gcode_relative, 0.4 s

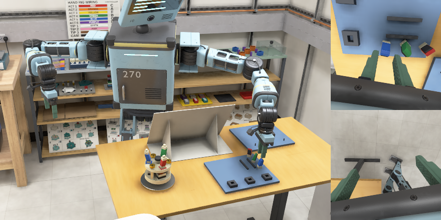R 304 -431 225, 0 -1 -100, -81 -58 1, 110. L 411 605 97, 0 0 -100, -98 -19 0, 28. Base. Camera 1931 187 1074, -89 -3 -45, -4 100 2

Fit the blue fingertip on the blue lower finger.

T2 G91 G1 X0.1 Y0.2 Z-13.5 A0.2 B0.1 C0.0 S28.5
